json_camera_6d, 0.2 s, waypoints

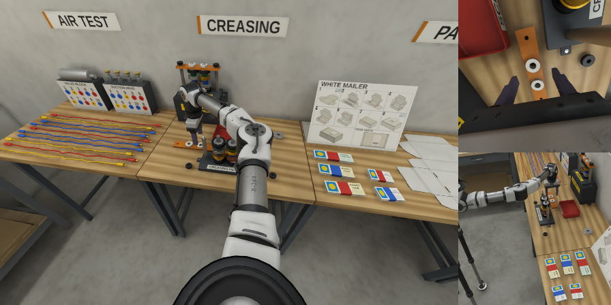R -148 -74 829, 0 70 71, -15 70 -70, 68. Base. Head 8 45. Camera 1457, 0 -71 -71
{"arm": {"position": [-0.148, -0.074, 0.829], "rotation": [0.989, 0.104, -0.103, -0.146, 0.703, -0.696], "gripper": 0.068}, "base": [0.000, 0.000, 0.000], "head": [0.138, 0.785]}

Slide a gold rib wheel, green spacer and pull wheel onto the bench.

{"arm": {"position": [-0.133, -0.103, 0.787], "rotation": [0.995, 0.073, -0.069, -0.101, 0.707, -0.700], "gripper": 0.068}, "base": [0.000, 0.000, 0.000], "head": [0.139, 0.785]}
